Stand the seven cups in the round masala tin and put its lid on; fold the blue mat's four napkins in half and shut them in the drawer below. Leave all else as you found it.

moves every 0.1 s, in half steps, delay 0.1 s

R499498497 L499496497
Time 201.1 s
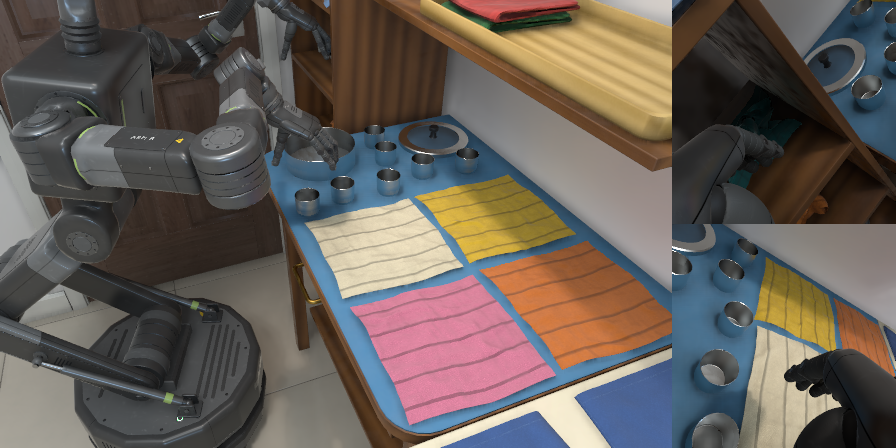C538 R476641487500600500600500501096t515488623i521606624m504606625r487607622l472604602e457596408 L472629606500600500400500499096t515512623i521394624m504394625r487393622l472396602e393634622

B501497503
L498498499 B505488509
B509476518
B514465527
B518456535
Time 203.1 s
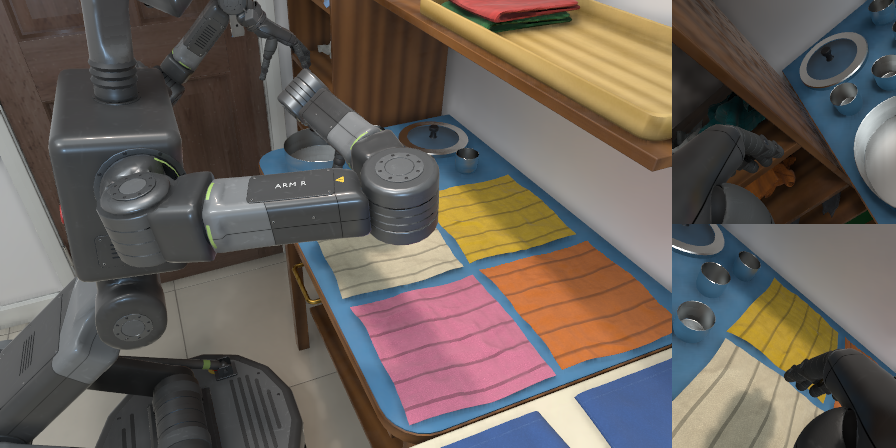C538 R505641467500600500594500535096t515488623i521606624m504606625r487607622l472604602e514596386 L460629578500600499406500465096t515512623i521394624m504394625r487393622l472396602e382634565

hold
hold
hold
hold
hold
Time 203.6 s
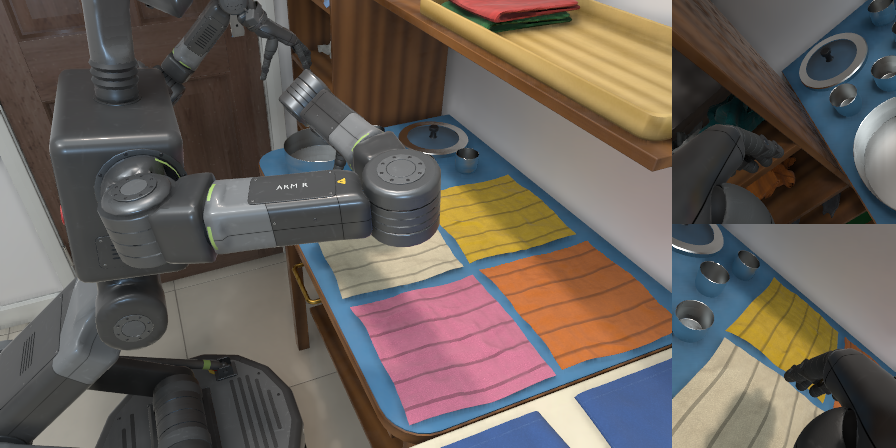C538 R505641467500600500594500534096t515488623i521606624m504606625r487607622l472604602e515596386 L461629578500600500406500465096t515512623i521394624m504394625r487393622l472396602e382633565

R499492497 L499492497
R497480497e494478498 L497478497e491476501
R497462497501500498500e487456494 L497460497501500498500e483454499
R497448497e483444493 L495448496e483440499
R497444497e485442494 L497444497e487436501
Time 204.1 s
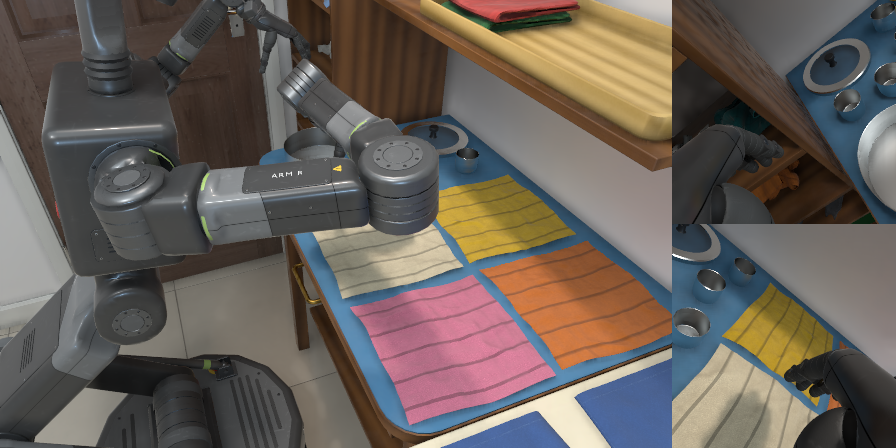C538 R505634467501600500594499535096t515488623i521606624m504606625r487607622l472604602e512587385 L460621577501600500406501465096t515512623i521394624m504394625r487393622l472396602e379625565

R501448498e485446494 L501446498e488438502
R501456498e487450494 L501454498e489444500
R501464498e489456495 L501462498e490452498
R501462498e488456497 L501462498e490452498
R499462497e490458498 L501460498e490452498
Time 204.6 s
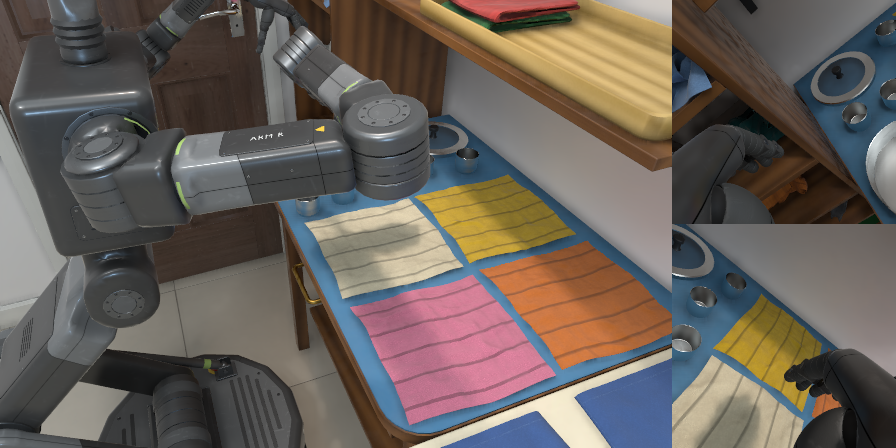C538 R505622467500600500594500535096t515488623i521606624m504606625r487607622l472604602e509574383 L460609577501600500406501465096t515512623i521394624m504394625r487393622l472396602e376609566

R499464497e490460498 L500462496e492452499
R501470498e492462499 L502470496e490456498
Re494476499 Le490470498
R501496498499500502500 L500496500499500502500
hold
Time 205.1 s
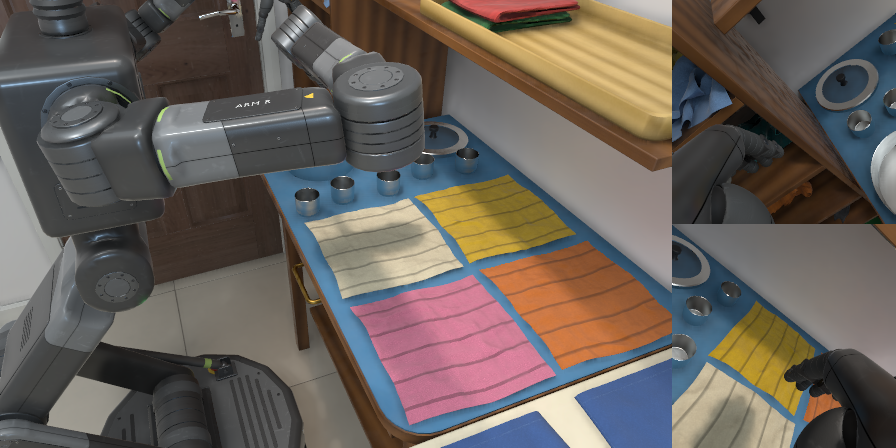C538 R505616467500600500594500534096t515488623i521606624m504606625r487607622l472604602e507566383 L461604577500600500406500465096t515512623i521394624m504394625r487393622l472396602e374600565

hold
hold
hold
Lm500503500
Li498500500m500520498r500513502l500503502
Li496500500m500547483r501546492l502524507
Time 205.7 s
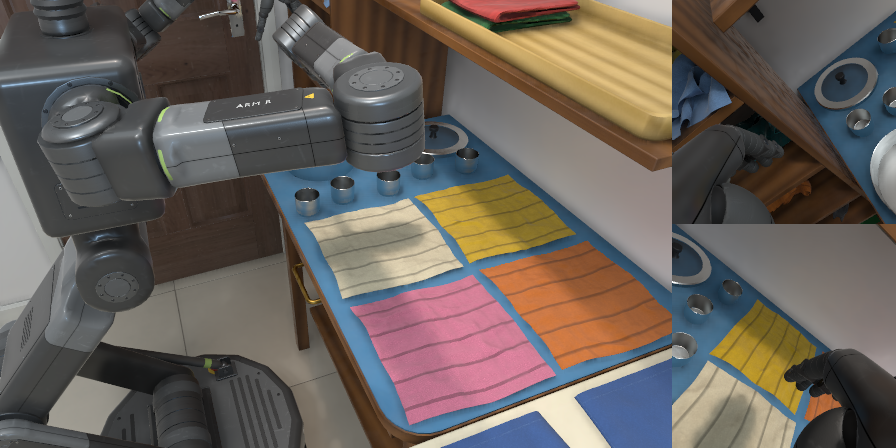C538 R505616467500600500594501535096t515488623i521606624m504606625r487607622l472604602e507566383 L461604578500600499406499465096t515512623i521394624m504396625r487393622l472396602e374599565

Li495500500m502556459r502561468l506556494
Lm502540454r502550450l507561465
Li498500500m502516467r501521456l504539454
Lr501505475l502510464
Lm500500496l500499488
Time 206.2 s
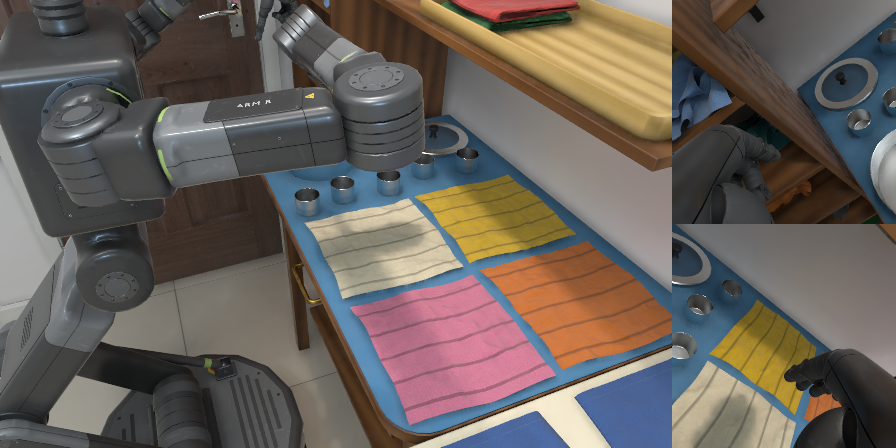C538 R505616467500600500594501535096t515488623i521606624m504606625r487607622l472604602e507566383 L461604578500600499406500465071t515512623i516396624m506456577r489460573l478463569e374599565

Lt500499500i500501500r501500496l501499495
R501498492501500498500 L502502490t500494501i500507501m500500499
R506498485503498497500 L505508478501502498500t500492502i500509502
R511498474504496495500 L508518460500504500500t500481502i500513503m500500498r500500498l500500498
R516498463505494493500 L514528443502506501500t500495500i500504500m501500500r499500500l500500499
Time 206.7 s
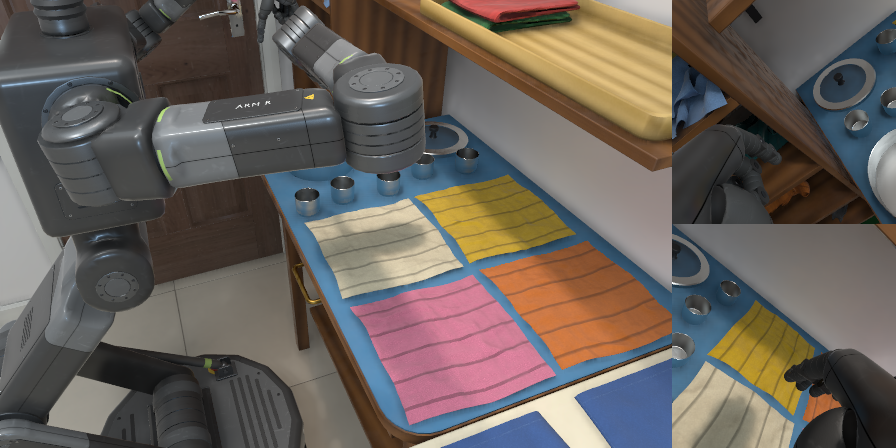C538 R506616465501600501593499535096t515488623i521606624m504606625r487607622l472604602e507567378 L461606575500600500406500466062t515506624i516402625m506456574r490460566l479461560e374601565

R522496455507494490500 L517536431502508501500t500493501i500508501m500500499r500500499
R523496451507492490500 L517542425500510500500t500505499i500495499m500500501r500500501
R523496451505492489500 L520542424500508500500i499497499
R523496451505492489500 L520542424500508500500
R525496452507492490500 L520540424501510498500
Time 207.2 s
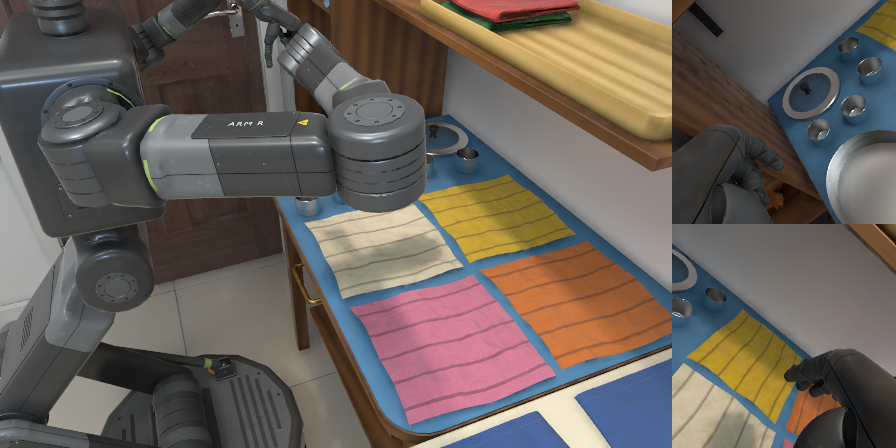C538 R512615454510599506590488541096t515488623i521606624m504606625r487607622l472604602e504569361 L466617556500600500404500473056t515501625i515405626m506456574r490460566l479461559e377608563

R525496452507492490500 L518544423500510500500
R523496451507492490500 L518544423500508500500
R526496450507492490500 L520542424500508500500e532542477
R526496450507492490500 L520542424500508500500e533546475
R523496451507492490500 L519540425500508500500
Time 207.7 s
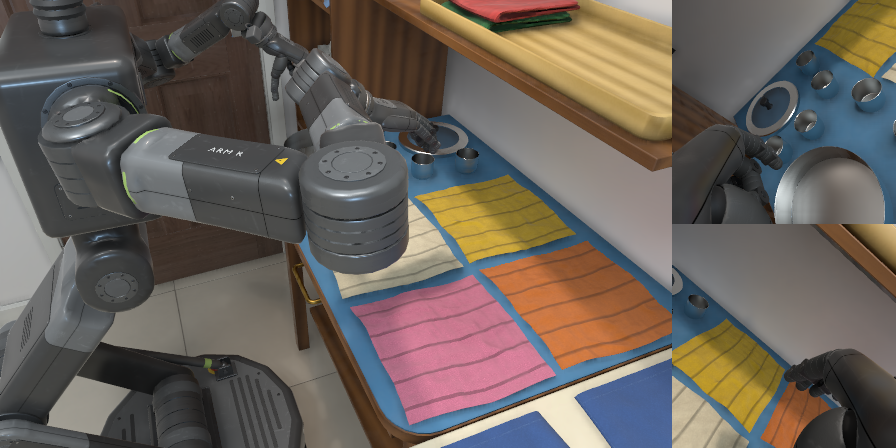C538 R520614441519597513585477547096t515488623i521606624m504606625r487607622l472604602e496571341 L471629535500600501402500482057t515502624i515405625m506456574r490460566l479461559e385618557

R523498451507494490500 L515538428500510500500
R526496450507494490500 L512532431501510498500
R525498452507492490500 L508528436500508500500
R525498452507492490500 L504526441500506500500
R525496452507492488500 L503526442498506499500
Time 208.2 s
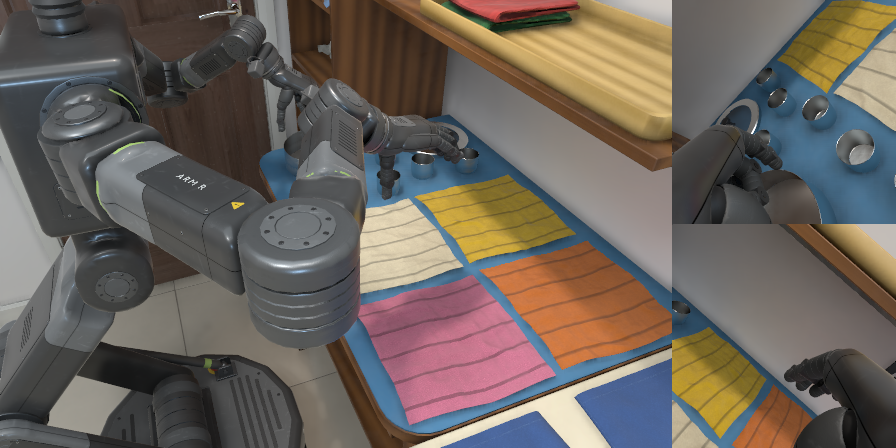C538 R527614428527594521579466551096t515488623i521606624m504606625r487607622l472604602e483575325 L475639517500600501401500489057t515502624i515405625m506456574r490460566l479461559e392628551

R524496454507492490500 L503524442498508499500
R524498454507492490500 L504524441500508500500
R524496454507492490500 L505524441500508500500
R524496454507494490500 L504524445500508500500
R523498457507494490500 L504522450500506500500
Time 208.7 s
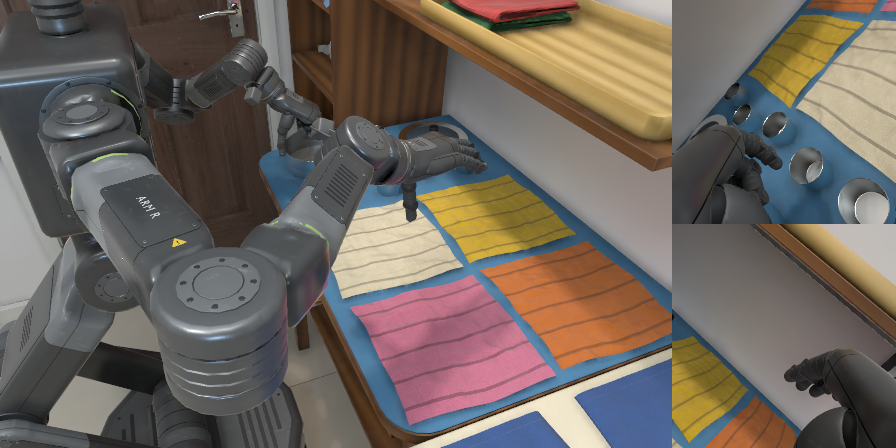C538 R534613415535589528571455555096t515488623i521606624m504606625r487607622l472604602e470576314 L476646501500600501400500496057t515502624i515405625m506456574r490460566l479461559e398635543

R519498467505494493500 L502518460500504500500
R513498480502496494500 L502510475500504500500
R506498492 L500506489
L501502498
hold
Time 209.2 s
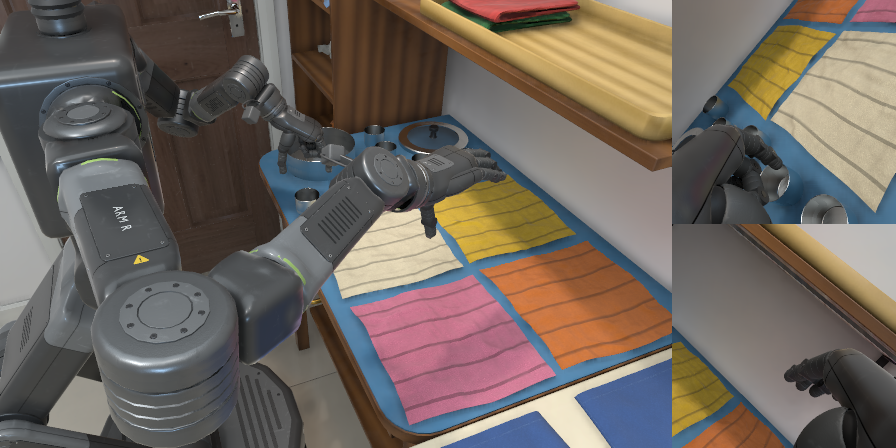C538 R537613409539586532566450556096t515488623i521606624m504606625r487607622l472604602e465576311 L476649493500600501400500500057t515502624i515405625m506456574r490460566l479461559e400638540

L499498502
hold
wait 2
R500496504 L498498504
hold
hold
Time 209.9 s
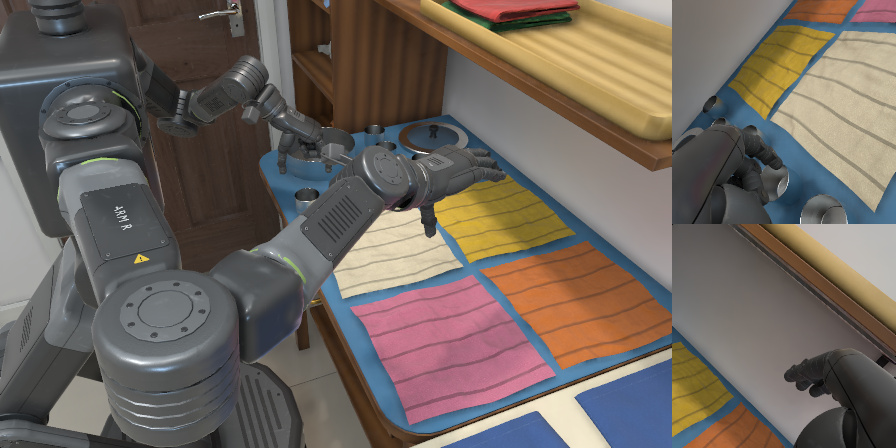C538 R537613409539586532566450556096t515488623i521606624m504606625r487607622l472604602e465576311 L476649493500600501400500500057t515502624i515405625m506456574r490460566l479461559e400638540

hold
L499506502
L499514502
L498526504
L498536506497500501500
L497540503
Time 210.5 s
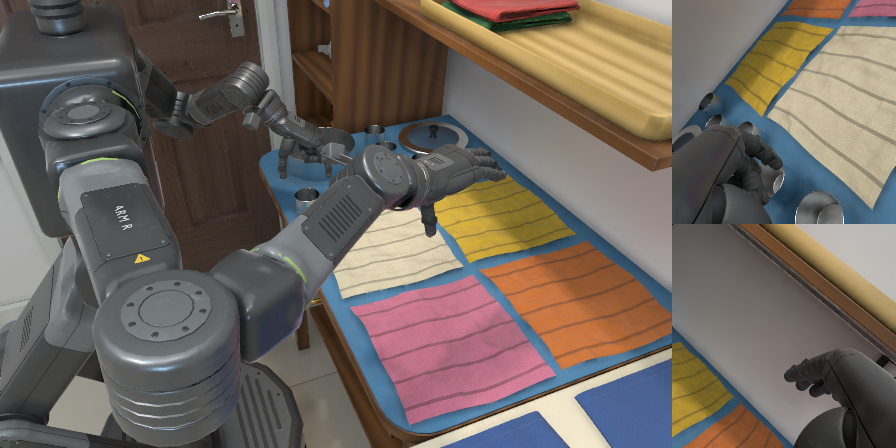C538 R537613409539586532566450556096t515488623i521606624m504606625r487607622l472604602e465576311 L476654493500600500400500500057t515502624i515405625m506456574r490460566l479461559e396638540

L498538504
L499536502
L499532502
L499530502
L499526502
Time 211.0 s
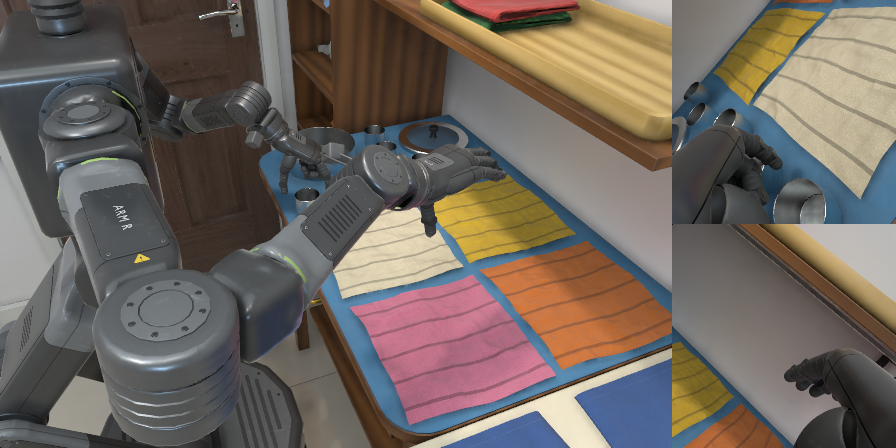C538 R537613409539586532566450556096t515488623i521606624m504606625r487607622l472604602e465576311 L476664493500600500400500500057t515502624i515405625m506456574r490460566l479461559e391640539

L499520502
L500510500
L500504500
hold
L499500502
hold
Lt499497500i500504500
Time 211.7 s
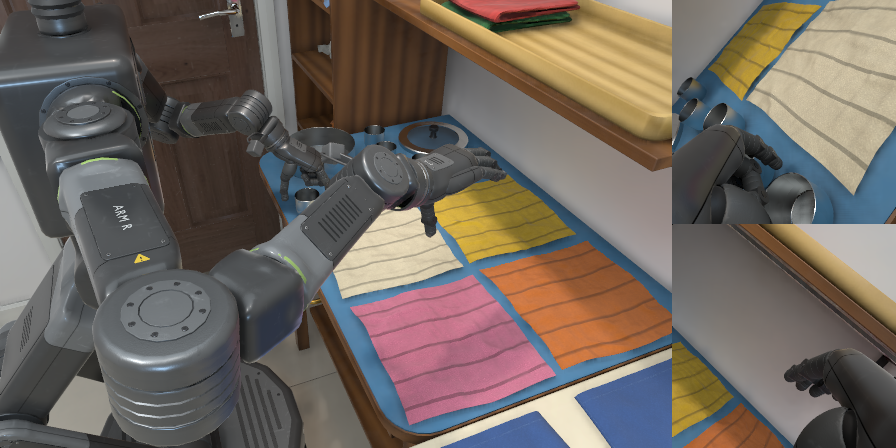C538 R537613409539586532566450556096t515488623i521606624m504606625r487607622l472604602e465576311 L476667493500600500400500500057t515502624i515405625m506456574r490460566l479461559e390640538

Lt499495500i500506500
Lt500495500i500506500
Lt500495500i500506500
Lt500495500i500506500
Lt500495500i500506500
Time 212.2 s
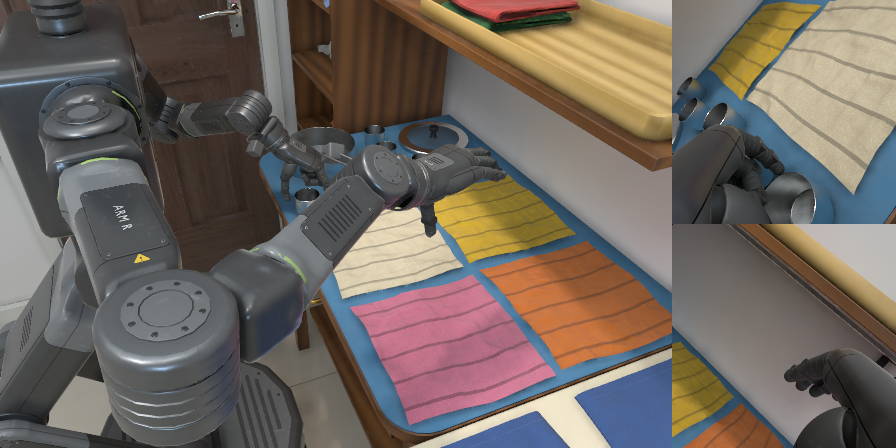C538 R537613409539586532566450556096t515488623i521606624m504606625r487607622l472604602e465576311 L476667493500600500400500500045t515495624i515414625m506456574r490460566l479461559e390640538

Lt500496500i500506500
Lt500496500i500505500
Lt500496500i500505500
Lt500496500i500505500
Lt500496500i500505500
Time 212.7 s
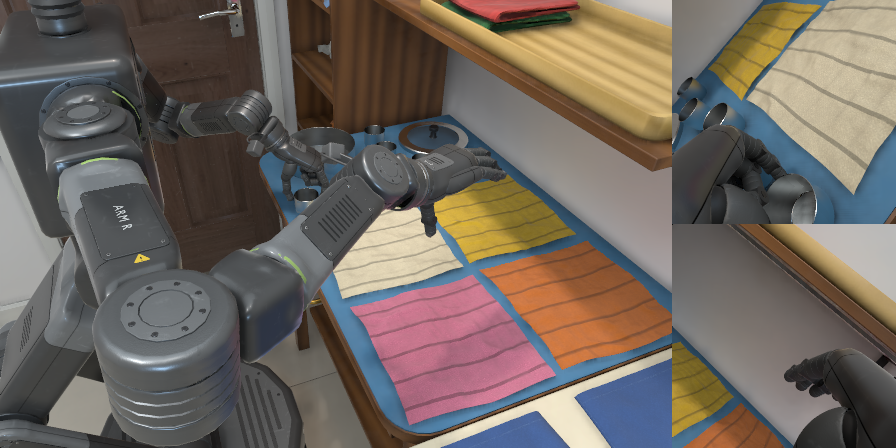C538 R537613409539586532566450556096t515488623i521606624m504606625r487607622l472604602e465576311 L476667493500600500400500500036t515489624i515422625m506456574r490460566l479461559e390640538

Lt501500500i500501500
Lt501494500i501506500m500500499r500500499l500500499
Lt501488499i502511499m500500497r500500497l501500497
Lt500485499i501514498
Li501513498m500500497r500500497
Lt500484498i501516497m500500497r500500497l501500497
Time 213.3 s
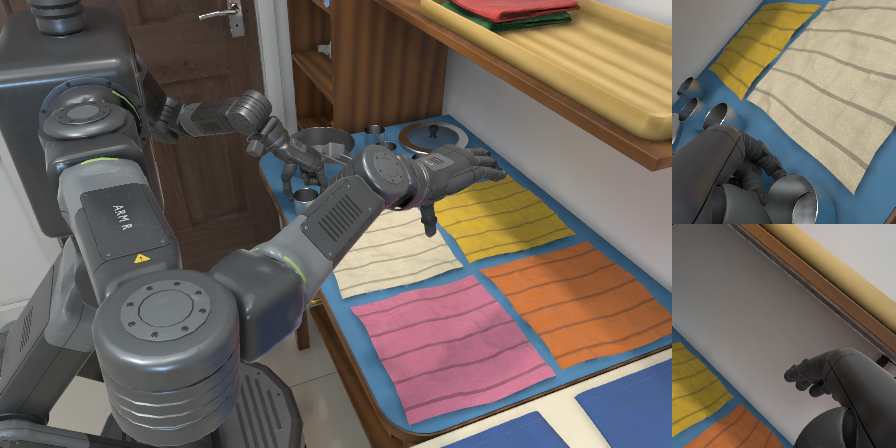C538 R537613409539586532566450556096t515488623i521606624m504606625r487607622l472604602e465576311 L476667493500600500400500500033t515488625i515423625m506456571r490460563l479461557e390640538

Lm500500497
Lm500500497r500500497
Lm500500497r500500497l500500498
L499494502
L499486502m500500497r500499498l500499498
L499476502
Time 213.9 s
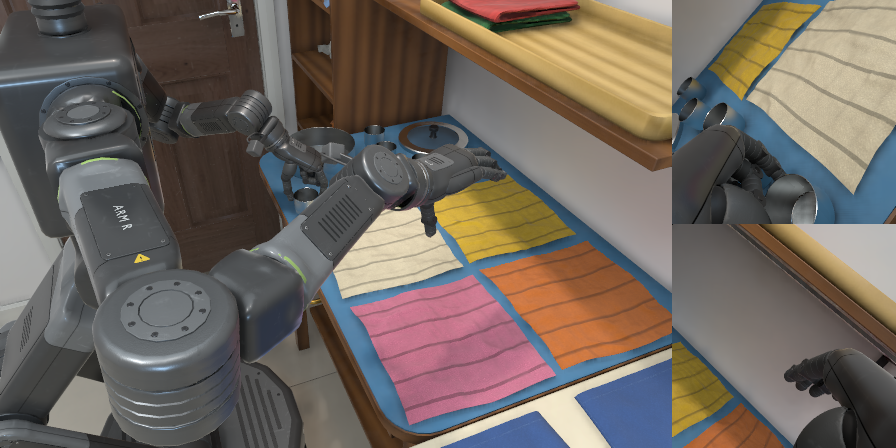C538 R537613409539586532566450556096t515488623i521606624m504606625r487607622l472604602e465576311 L476667493500600500400500500033t515487624i515423625m506456566r491460559l479461553e390640538

L499466502m500500497r499499498
L501454503
L500450504m500499498r499499499l500499499
L502454512
L502460525
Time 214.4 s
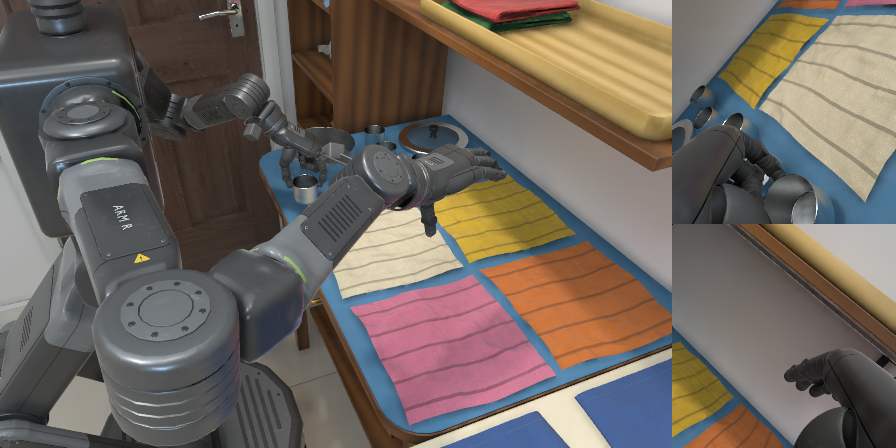C538 R537613409539586532566450556096t515488623i521606624m504606625r487607622l472604602e465576311 L476656494500600500400500500033t515487624i515423625m506456563r490459557l479460551e395638540

L503472543r500498499l500499499
L505482559
L509492571
L509498580501500498500
L508500584
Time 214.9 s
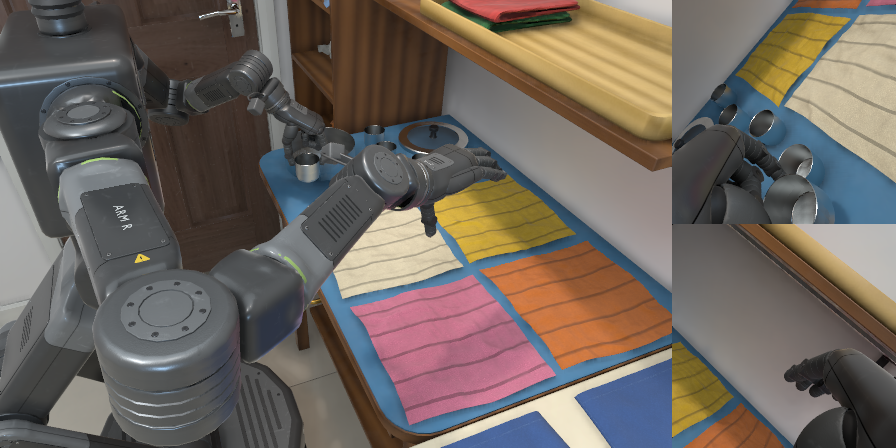C538 R537613409539586532566450556096t515488623i521606624m504606625r487607622l472604602e465576311 L478651508500600500400500500033t515487624i515423625m506455562r490457556l478458550e390631548

L508498582
L510498583
L510500583
L508500582
L507498579
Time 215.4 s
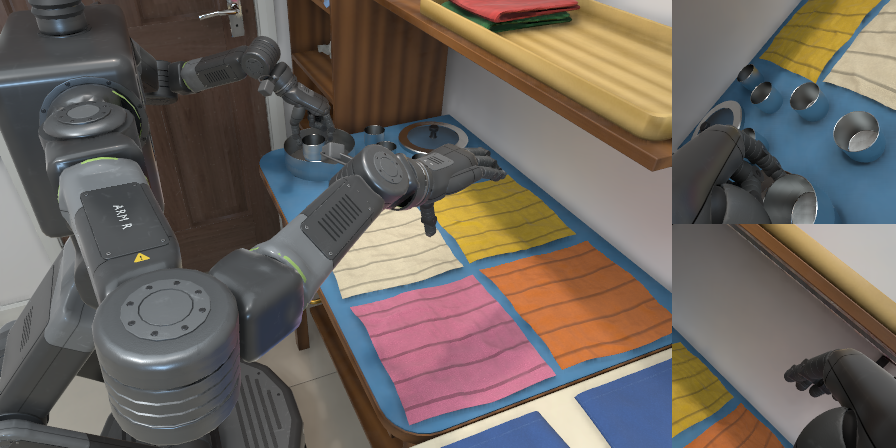C538 R537613409539586532566450556096t515488623i521606624m504606625r487607622l472604602e465576311 L480651531500600500400500500033t515487624i515423625m506455562r490457556l478458550e383622555

L509498571
L508498558
L504500541
L502498525
L502498512
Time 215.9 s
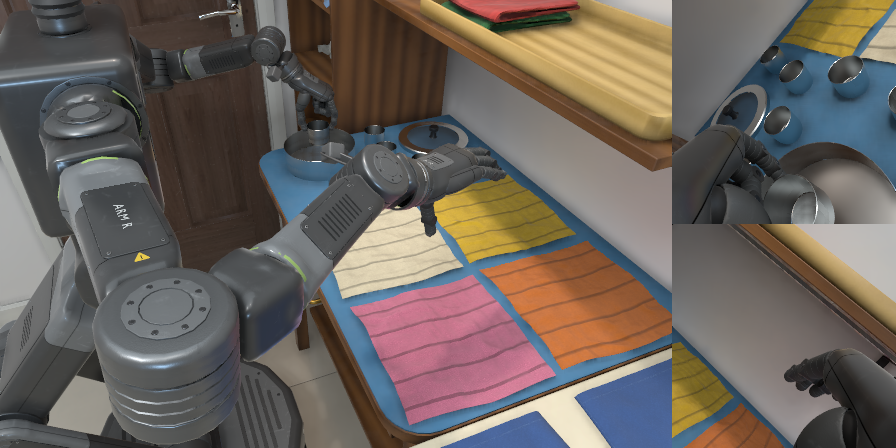C538 R537613409539586532566450556096t515488623i521606624m504606625r487607622l472604602e465576311 L482651546500600500400500500033t515487624i515423625m506455562r490457556l478458550e382618558

hold
hold
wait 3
L499500497
hold
hold
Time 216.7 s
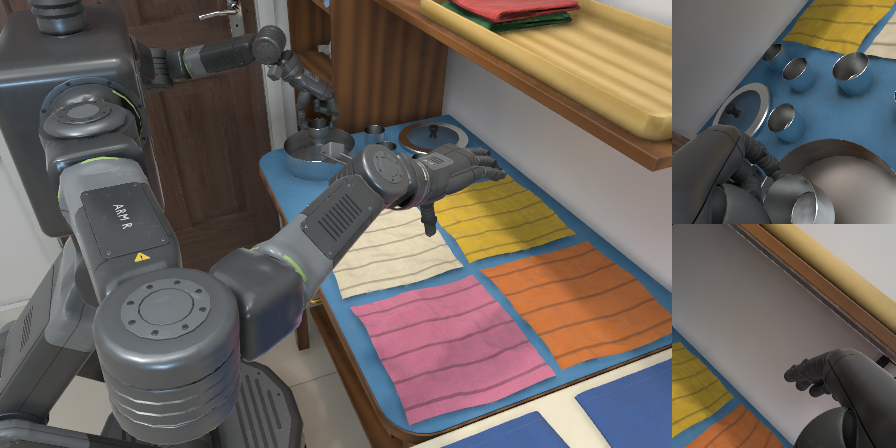C538 R537613409539586532566450556096t515488623i521606624m504606625r487607622l472604602e465576311 L482651547500600500400500500033t515487624i515423625m506455562r490457556l478458550e382618558

Lt499485498
hold
L500500500
L500506500
L499516502
L499526502
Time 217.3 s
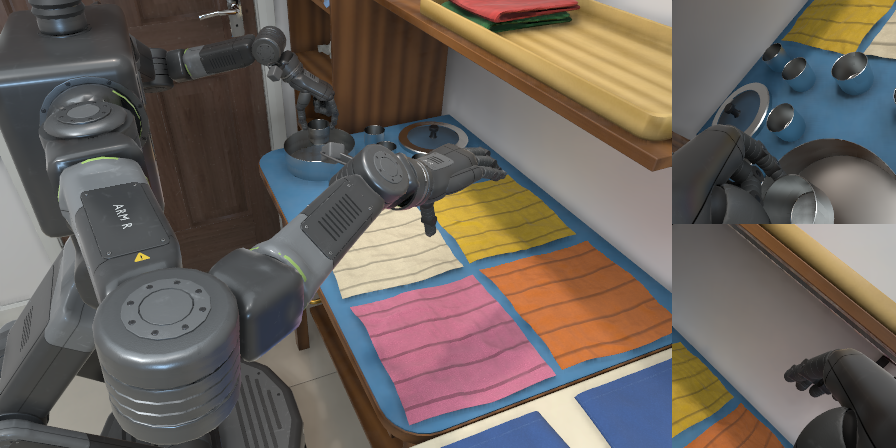C538 R537613409539586532566450556096t515488623i521606624m504606625r487607622l472604602e465576311 L482652547500600500400500500034t514488624i515423625m506455562r490457556l478458550e382618557

L500532500499500502500
L500536500
L500536500
L499534502
L500530500
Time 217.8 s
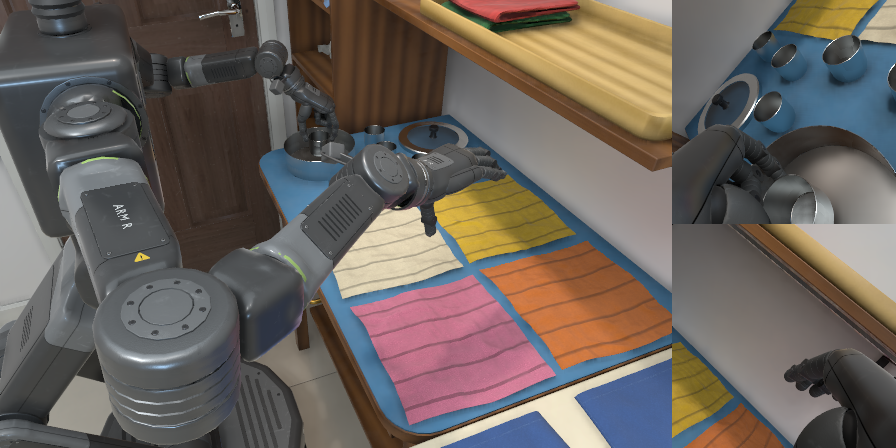C538 R537613409539586532566450556096t515488623i521606624m504606625r487607622l472604602e465576311 L482661547500600500400500500034t514488624i515423625m506455562r490457556l478458550e381622555

L500526500t502484498
L500518500
L500510500
L500504500
hold
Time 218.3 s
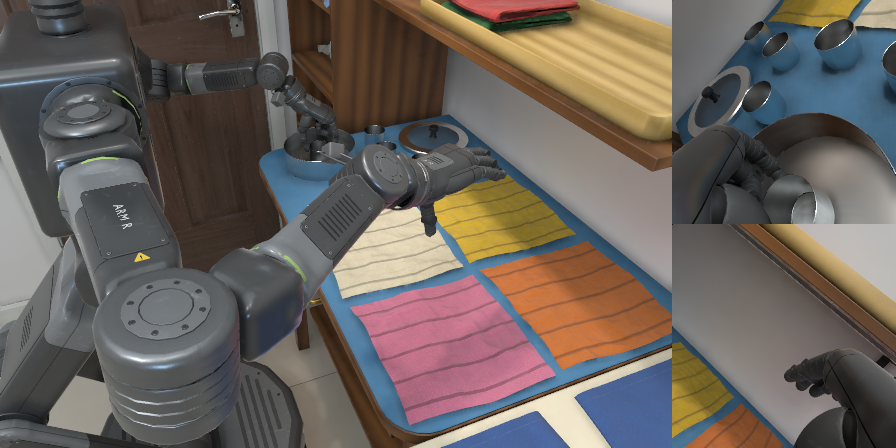C538 R537613409539586532566450556096t515488623i521606624m504606625r487607622l472604602e465576311 L482666547500600500400500500034t515488624i515423625m506455562r490457556l478458550e381623554

hold
Lt500492499i501508499
Lt500501500i500501500
Li500499500
Lt500501500i500498500
Lt500501500i500498500
Lt500503500i500497500
Lt500507500i500492500m500501504r500501504l501502502
Lt500504500m500501506l500502505
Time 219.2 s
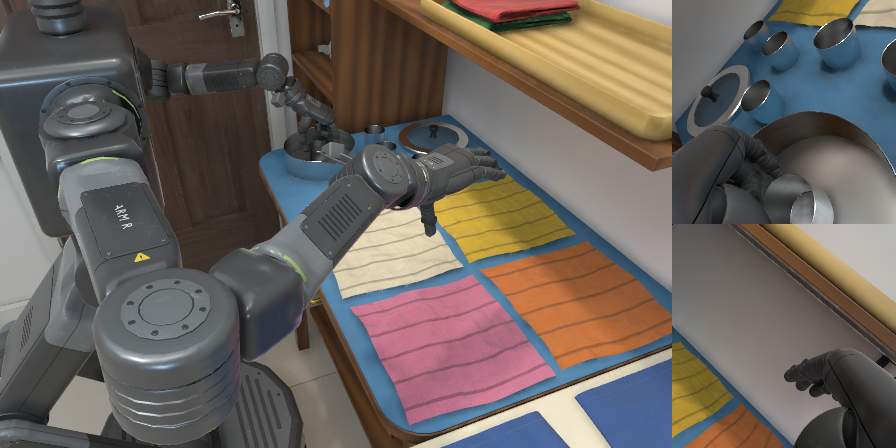C538 R537613409539586532566450556096t515488623i521606624m504606625r487607622l472604602e465576311 L482667547500600500400500500039t514491624i515420625m506455562r490457556l478458550e381623554

Lt501501500m500500507r500502507l500501504
Lt501499500m500500506l500501506
Lm500500506r500499503
Lr500500502l501501504
Lr500500502
